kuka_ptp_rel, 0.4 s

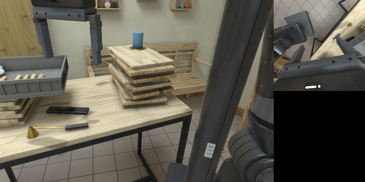R joints -100 3 1 87 0 90 101, -38 450 1237, 0 0 -100, 0 100 0, 110. Camera -355 208 1351, 85 25 -46, 30 -95 3

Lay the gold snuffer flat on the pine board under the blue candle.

PTP_REL {A1 0.41, A2 0.31, A3 -0.19, A4 0.67, A5 -0.01, A6 -0.99, A7 -0.55}
GRIP(70.0)
